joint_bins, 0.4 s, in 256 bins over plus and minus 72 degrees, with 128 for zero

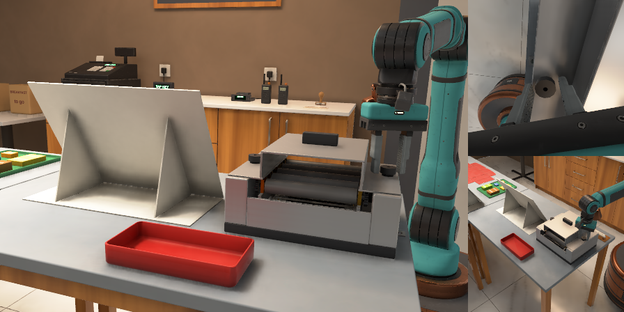R joints -13 5 95 0 80 143, 692 147 112, 0 0 -100, 77 -64 0, 39. Camera 1440 533 296, -65 -73 -21, -75 67 3

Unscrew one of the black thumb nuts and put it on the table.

128 128 128 128 128 128 0
